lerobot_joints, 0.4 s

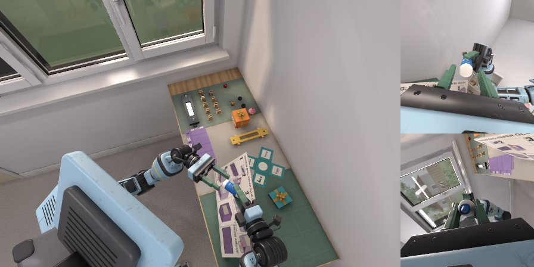R joints 63 13 -16 108 -102 79 76, 510 -30 402, 23 93 -28, -21 -24 -95, 31. L joints 46 10 -12 113 -91 58 -25, 492 31 395, 26 -95 17, -94 -21 26, 52. Torso joints 471. Base. Camera 342 -118 1142, 24 42 -87, 81 -58 -6
{"right_j1.pos": 63.3, "right_j2.pos": 13.3, "right_j3.pos": -16.0, "right_j4.pos": 108.2, "right_j5.pos": -102.0, "right_j6.pos": 79.5, "right_j7.pos": 75.7, "right_grip.pos": 28, "left_j1.pos": 46.0, "left_j2.pos": 10.3, "left_j3.pos": -12.1, "left_j4.pos": 112.7, "left_j5.pos": -90.9, "left_j6.pos": 57.7, "left_j7.pos": -24.8, "left_grip.pos": 47, "t1.pos": 471.0, "forward.pos": 0.0, "left.pos": 0.0, "turn_left.pos": 0.0}

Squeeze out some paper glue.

{"right_j1.pos": 63.3, "right_j2.pos": 13.3, "right_j3.pos": -16.0, "right_j4.pos": 108.2, "right_j5.pos": -102.0, "right_j6.pos": 79.5, "right_j7.pos": 75.7, "right_grip.pos": 24, "left_j1.pos": 49.4, "left_j2.pos": 6.2, "left_j3.pos": -17.1, "left_j4.pos": 109.3, "left_j5.pos": -96.3, "left_j6.pos": 54.6, "left_j7.pos": -23.6, "left_grip.pos": 47, "t1.pos": 471.0, "forward.pos": 0.0, "left.pos": -0.1, "turn_left.pos": 0.0}
